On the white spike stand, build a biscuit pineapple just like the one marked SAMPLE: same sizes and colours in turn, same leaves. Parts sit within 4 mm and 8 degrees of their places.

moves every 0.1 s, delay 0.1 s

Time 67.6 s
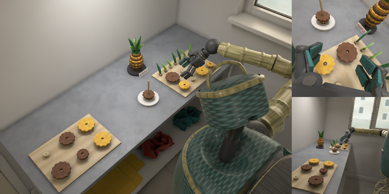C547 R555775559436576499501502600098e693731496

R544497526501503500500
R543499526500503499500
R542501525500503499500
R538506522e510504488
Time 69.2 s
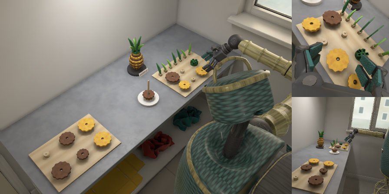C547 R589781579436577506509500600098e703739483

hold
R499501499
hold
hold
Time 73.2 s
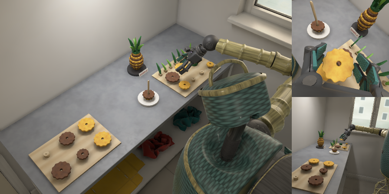C547 R545764555437577508513500599081e691729498

R461483476
R463483478500501501500
R462485477499501500500
R459486474e471483520
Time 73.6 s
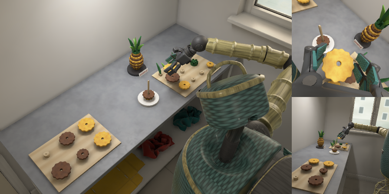C547 R528757545436577509515500599081e682721506

R458489472
R459493473500501500500
R462496477
R466500478
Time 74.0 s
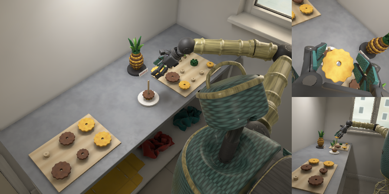C547 R510753534437577510516500599081e668713514

R471501481
R478500486
R487500491
hold
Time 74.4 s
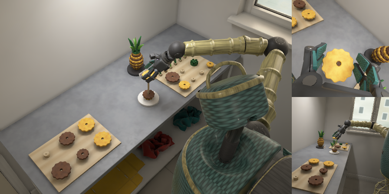C547 R499753527437577510516500599081e656706519

hold
R500499499
R499499499e500504501
R500499500
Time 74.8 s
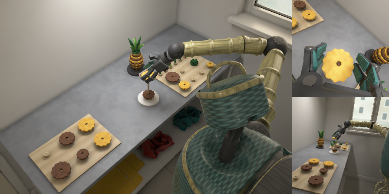C547 R499753526437577510516500599081e655706520

hold
hold
hold
hold
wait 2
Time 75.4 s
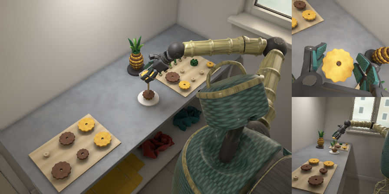C547 R499753526437577510516501599081e655707520

R500507500
R500515500501501500500
R500518500
R500517499
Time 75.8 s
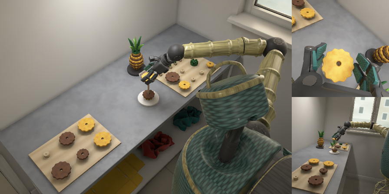C547 R499757527437577511517500599081e655708520

R500516499
R500516499
R500523499
R500531500
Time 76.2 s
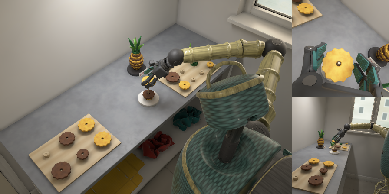C547 R499765527437577511517500599081e655709521

R501536500e498513503
R501536499
R501531499
R501524500
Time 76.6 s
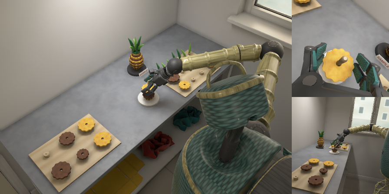C547 R499780527437577511517500599081e654714522

R501517500
R500512499
R500506499
hold
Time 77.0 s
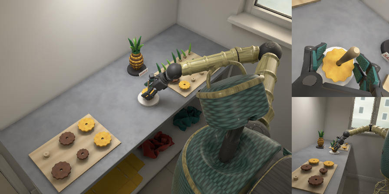C547 R499788527437576511517500599081e652716523

hold
R500499500500500500527
hold
hold
hold
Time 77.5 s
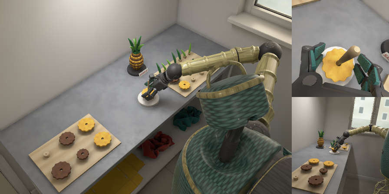C547 R499788527436576511517500599096e652716523

hold
hold
R500495499
R500487499
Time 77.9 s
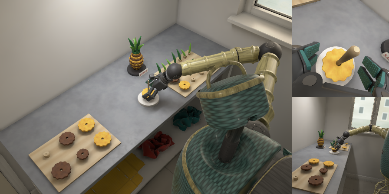C547 R499787527437577511517500599108e652716523

R500476499
R499464500500498500500e505494497
R499454499500497500500
R499450498500497500500
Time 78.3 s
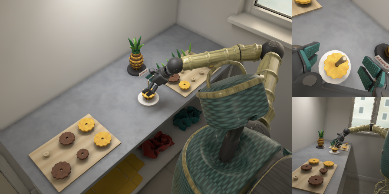C547 R499775527436576510515500599108e654714522

R493451492500496500500
R485455483500495500500
R477468473500495500500
R470486464500496500500e468483509
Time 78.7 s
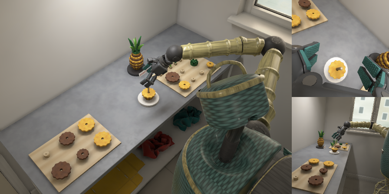C547 R495755522436576506509500600108e653707521

R466499459500496500500e461486511
R466506458500496500500e459489511
R467507459500496500500e458489510
R467508458499496500500e455489509
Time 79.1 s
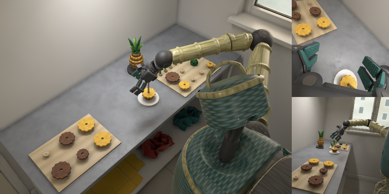C547 R481755504436577503503500600108e637700525

R466509458499496500500e452488507
R466509458500496501500e450490505
R467508459500496501500e452493504
R467508459500496500500e448494502
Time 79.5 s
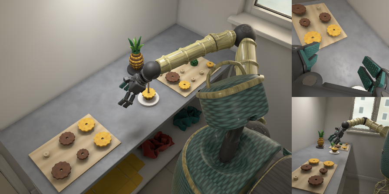C547 R466759486436577499498500600108e616695529

R466508459500496500500e447495500
R466508459500496500500e447497498
R467508458500496501500e447498496
R467508459500496501500e448499494
